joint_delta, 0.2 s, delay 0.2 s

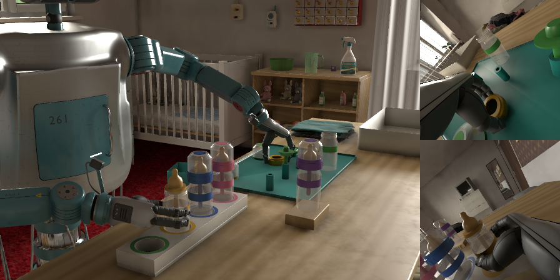R joints 43 34 -71 107 -19 -20 145, 478 43 875, 6 96 -26, 100 -6 0, 48, tips 15 14 124, 21 77 125, 4 77 125. L joints 115 122 -127 115 34 -58 77, 273 626 821, 0 0 -100, -48 -88 0, 54, tips 15 -10 125, 21 -78 125, 4 -79 126. Torso joints 264. Base. Camera 1260 -578 1291, -71 66 -25, 68 73 -1

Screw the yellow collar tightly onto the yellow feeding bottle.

R500500500500500500500485t504541487i499472492m500484495 L490503531515518482488482t502468494i499521496m500512498
